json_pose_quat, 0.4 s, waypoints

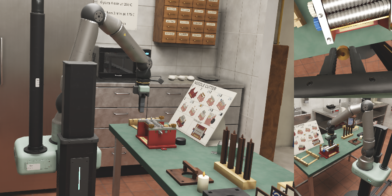R 140 -368 1006, 0 0 -100, -98 19 0, 23. Camera -1562 328 1407, 90 -38 -18, -38 -92 7
{"arm": {"position": [0.140, -0.368, 1.006], "rotation": [0.000, -0.637, 0.771, 0.003], "gripper": 0.023}}

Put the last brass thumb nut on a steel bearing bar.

{"arm": {"position": [0.170, -0.375, 0.985], "rotation": [0.000, -0.671, 0.742, -0.001], "gripper": 0.000}}
